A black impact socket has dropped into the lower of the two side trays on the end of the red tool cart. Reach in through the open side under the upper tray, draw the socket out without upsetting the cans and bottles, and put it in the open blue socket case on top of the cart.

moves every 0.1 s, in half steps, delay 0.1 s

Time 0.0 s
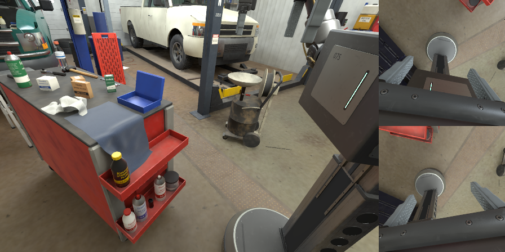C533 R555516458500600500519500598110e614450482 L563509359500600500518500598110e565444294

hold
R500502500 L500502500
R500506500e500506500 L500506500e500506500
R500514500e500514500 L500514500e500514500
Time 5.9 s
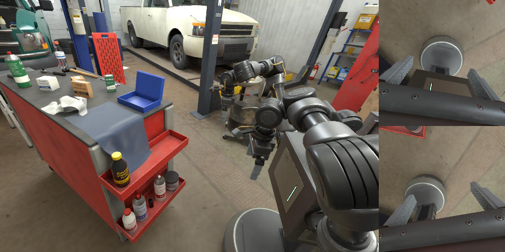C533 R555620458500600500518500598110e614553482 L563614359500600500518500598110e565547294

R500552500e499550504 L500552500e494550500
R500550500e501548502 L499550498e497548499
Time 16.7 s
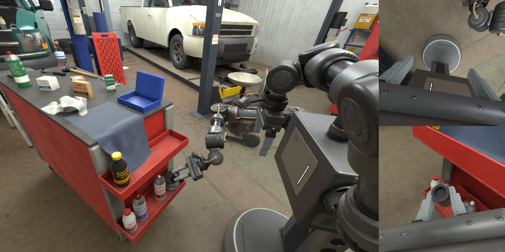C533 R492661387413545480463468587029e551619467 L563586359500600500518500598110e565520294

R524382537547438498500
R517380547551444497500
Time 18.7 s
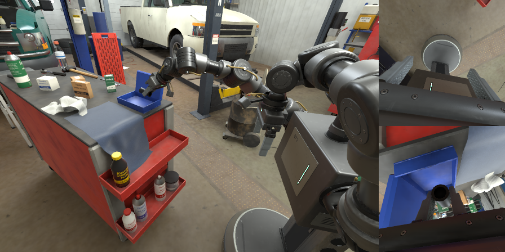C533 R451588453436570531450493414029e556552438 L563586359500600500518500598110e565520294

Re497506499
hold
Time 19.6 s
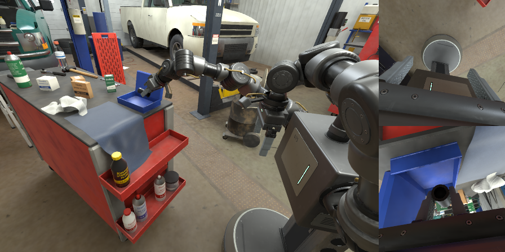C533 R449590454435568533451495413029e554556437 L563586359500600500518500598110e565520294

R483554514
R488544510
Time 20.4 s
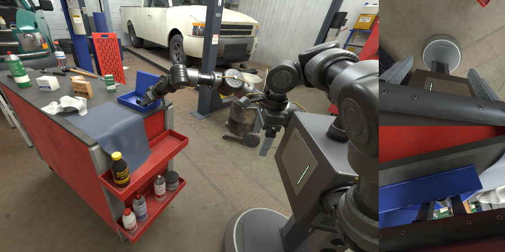C533 R445606457434568534451495413029e551564441 L563586359500600500518500598110e565520294

hold
R500500500500500500515
hold
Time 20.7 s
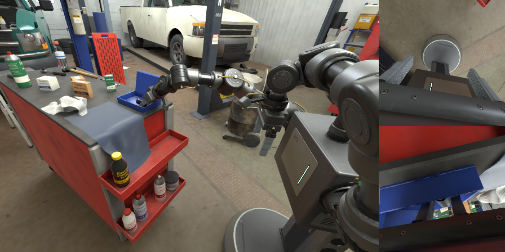C533 R445606457434568534451495413029e551564442 L563586359500600500518500598110e565520294

hold
hold
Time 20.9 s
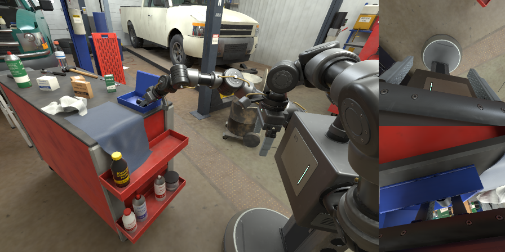C533 R445606457434568534451495413037e551564442 L563586359500600500518500598110e565520294

R501496497
R512476492498500501500
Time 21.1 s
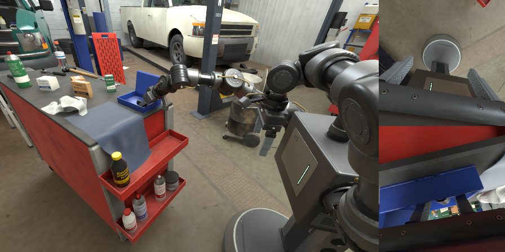C533 R445606457434568534451495413044e551564442 L563586359500600500518500598110e565520294

R527454485497500499508
R542430481
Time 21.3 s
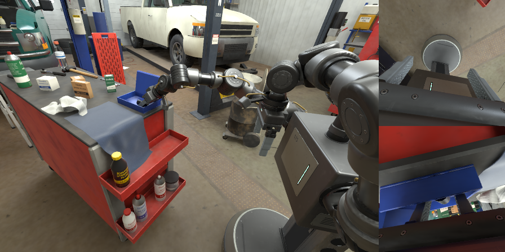C533 R445605457434568533451495413044e552563442 L563586359500600500518500598110e565520294

R549418474500500500516
R551410474
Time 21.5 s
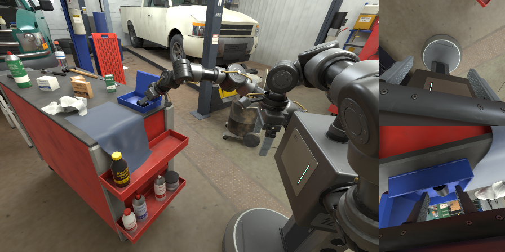C533 R449598455435568533451495413052e554558443 L563586359500600500518500598110e565520294

R551414474500500500514
R545424478
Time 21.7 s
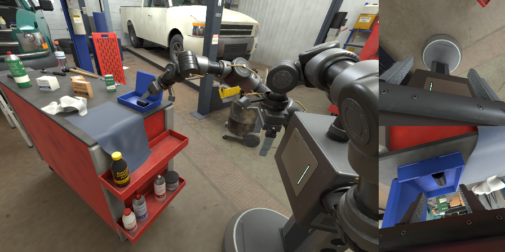C533 R454589452434568533451495413068e558551444 L563586359500600500518500598110e565520294

R538436480
R522462489
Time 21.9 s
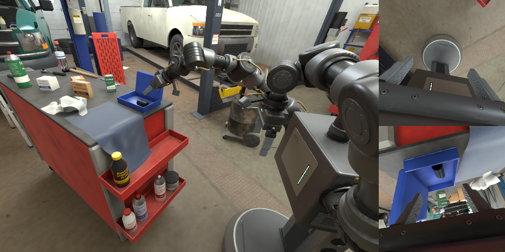C533 R460580449434568533451494413080e563544443 L563586359500600500518500598110e565521294

R509486495
R500500500
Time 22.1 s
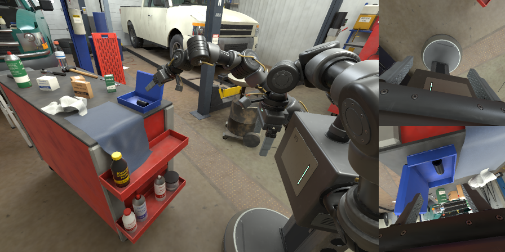C533 R462577448434568533451495413080e564543442 L563586359500600500518500598110e565520294

hold
hold
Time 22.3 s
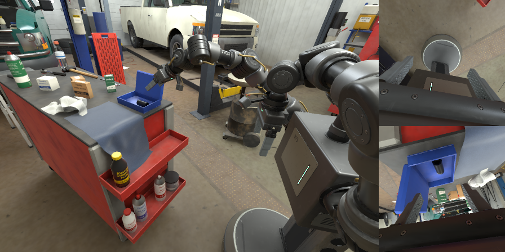C533 R462577448435568533451495413080e564543442 L563586359500600500518500598110e565520294

hold
hold
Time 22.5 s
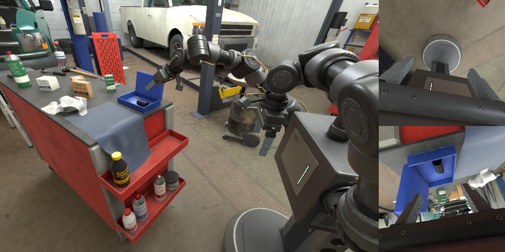C533 R462577448435568533451495413080e564543442 L563586359500600500518500598110e565520294

hold
hold
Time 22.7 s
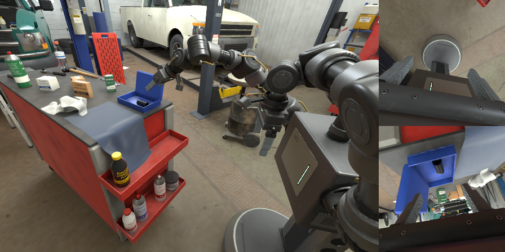C533 R462577448435568533451495413080e564543442 L563586359500600500518500598110e565520294

hold
hold
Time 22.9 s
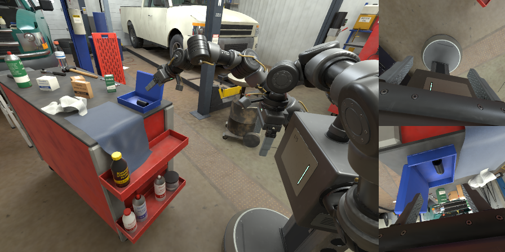C533 R462577448435568533451495413080e564543442 L563586359500600500518500598110e565520294

hold
hold
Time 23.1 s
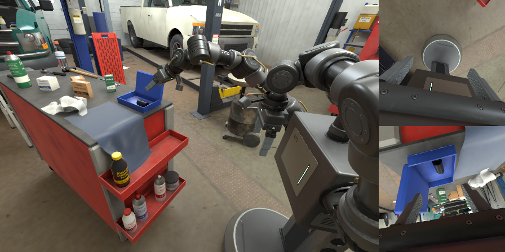C533 R462577448435568533451495413080e564543442 L563586359500600500518500598110e565520294

done
